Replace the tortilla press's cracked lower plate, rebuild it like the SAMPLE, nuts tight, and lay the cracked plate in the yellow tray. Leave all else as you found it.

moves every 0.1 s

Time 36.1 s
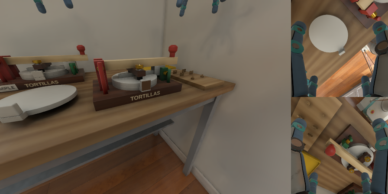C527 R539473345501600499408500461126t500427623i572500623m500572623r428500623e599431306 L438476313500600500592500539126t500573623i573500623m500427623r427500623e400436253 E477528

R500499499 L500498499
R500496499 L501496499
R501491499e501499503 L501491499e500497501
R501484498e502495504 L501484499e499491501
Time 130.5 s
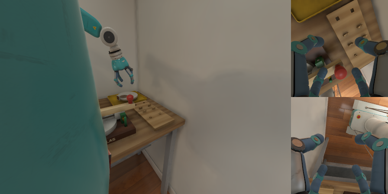C523 R577532253500600500400500505071t500458623i541500623m500542623r458500623e600478185 L472530382522594527559466573070t500542623i542500623m500458624r458500623e406446335 E560523

done
